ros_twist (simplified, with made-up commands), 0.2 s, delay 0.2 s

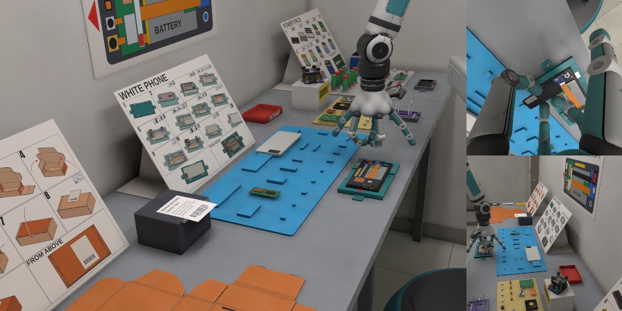R 385 92 61, 0 0 -100, 31 95 0, 23, tips 0 -19 132, 101 -33 138, 12 16 132, -11 16 132, -102 -33 138. Base. Camera 519 1361 576, 16 -90 -39, -99 -15 -6

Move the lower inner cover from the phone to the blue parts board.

twist: {linear: {x: 0.138, y: -0.240, z: 0.002}, angular: {x: -0.02, y: 0.01, z: -0.03}}
gripper: {position: 0.020}
thumb: {thumb_x: 0.000, thumb_y: 0.007, thumb_z: 0.001}
index: {index_x: -0.001, index_y: 0.000, index_z: 0.005}
middle: {middle_x: 0.000, middle_y: 0.000, middle_z: 0.000}
ring: {ring_x: 0.000, ring_y: 0.000, ring_z: 0.000}
little: {little_x: 0.008, little_y: 0.004, little_z: 0.003}
cmd_vel: {linear: {x: 0.000, y: 0.000}, angular: {z: 0.00}}
